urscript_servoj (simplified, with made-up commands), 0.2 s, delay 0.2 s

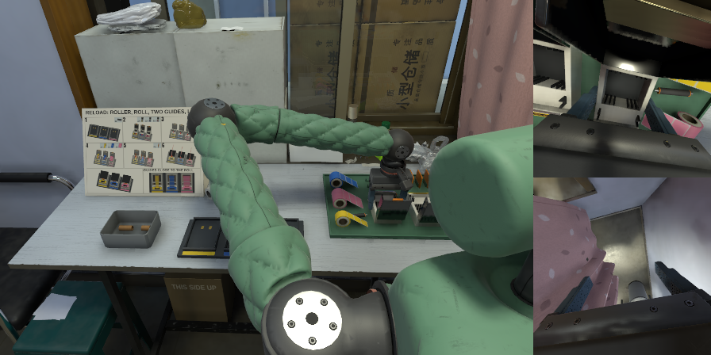R joints -29 128 28 94 122 -82 20, 755 -520 277, 0 0 -100, 0 -100 0, 110. L joints 104 28 -107 113 97 -76 -97, 662 -15 35, 0 0 -100, 0 100 0, 78. Torso joints 457. Base. Camera -219 263 726, 83 8 -56, 6 -100 -4
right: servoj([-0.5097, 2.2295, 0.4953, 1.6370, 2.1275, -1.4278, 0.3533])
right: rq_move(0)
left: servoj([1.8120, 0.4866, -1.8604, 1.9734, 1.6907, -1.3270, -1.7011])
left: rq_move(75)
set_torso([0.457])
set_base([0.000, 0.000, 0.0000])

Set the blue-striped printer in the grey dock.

right: servoj([-0.5084, 2.2288, 0.4950, 1.6381, 2.1271, -1.4279, 0.3537])
left: servoj([1.8291, 0.4892, -1.8434, 1.9730, 1.7156, -1.3471, -1.6671])
left: rq_move(98)
